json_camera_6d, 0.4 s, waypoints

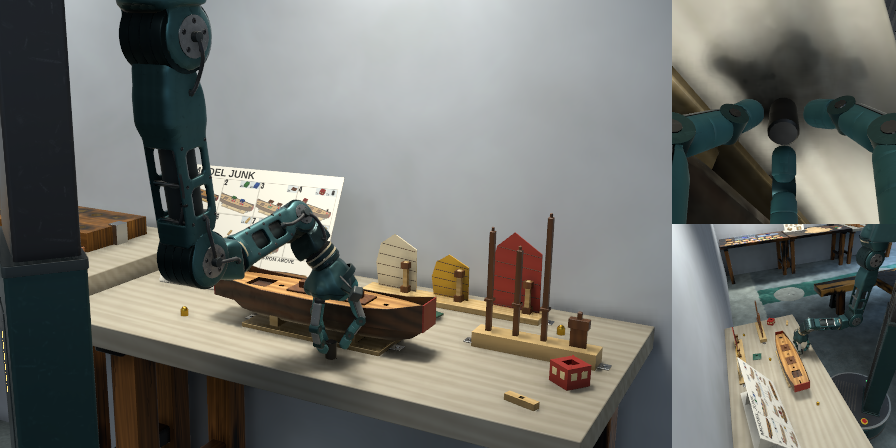R -10 220 1646, -1 97 24, -100 -1 0, 33, tips 0 -25 152, 21 12 152, -22 12 152. Base. Camera 1377, 0 -97 -24
{"arm": {"position": [-0.010, 0.220, 1.646], "rotation": [0.002, 0.239, -0.971, -1.000, -0.007, -0.004], "gripper": 0.033, "thumb": [0.000, -0.025, 0.152], "index": [0.021, 0.012, 0.152], "middle": [-0.022, 0.012, 0.152]}, "base": [0.000, 0.000, 0.000]}

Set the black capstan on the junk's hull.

{"arm": {"position": [-0.010, 0.220, 1.646], "rotation": [0.002, 0.239, -0.971, -1.000, -0.007, -0.004], "gripper": 0.021, "thumb": [0.000, -0.017, 0.152], "index": [0.016, 0.009, 0.152], "middle": [-0.016, 0.010, 0.152]}, "base": [0.000, 0.000, 0.000]}
